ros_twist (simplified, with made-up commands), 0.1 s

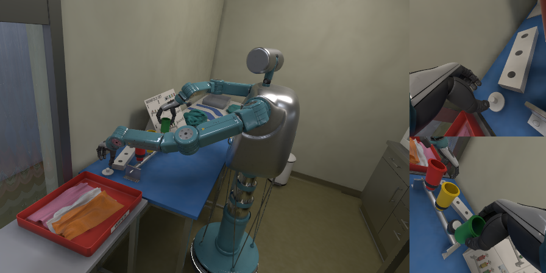R 519 74 206, 2 1 -100, 90 43 2, 41, tips 15 16 124, 21 74 125, 4 70 125. L 647 402 77, 10 -4 -99, -94 33 -10, 41, tips 15 -19 124, 21 -75 125, 4 -75 125. Base. Camera 3 1214 724, 22 -88 -41, -93 -31 17

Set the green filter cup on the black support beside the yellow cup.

right_twist: {linear: {x: 0.024, y: 0.077, z: -0.008}, angular: {x: -0.05, y: 0.04, z: 0.06}}
right_gripper: {position: 0.026}
right_thumb: {thumb_x: 0.000, thumb_y: 0.000, thumb_z: 0.000}
right_index: {index_x: 0.000, index_y: 0.000, index_z: 0.000}
right_middle: {middle_x: 0.000, middle_y: 0.000, middle_z: 0.000}
left_twist: {linear: {x: 0.000, y: 0.000, z: 0.000}, angular: {x: 0.00, y: 0.00, z: 0.00}}
left_gripper: {position: 0.041}
left_thumb: {thumb_x: 0.000, thumb_y: 0.000, thumb_z: 0.000}
left_index: {index_x: 0.000, index_y: 0.000, index_z: 0.000}
left_middle: {middle_x: 0.000, middle_y: 0.000, middle_z: 0.000}
cmd_vel: {linear: {x: 0.000, y: 0.000}, angular: {z: 0.00}}
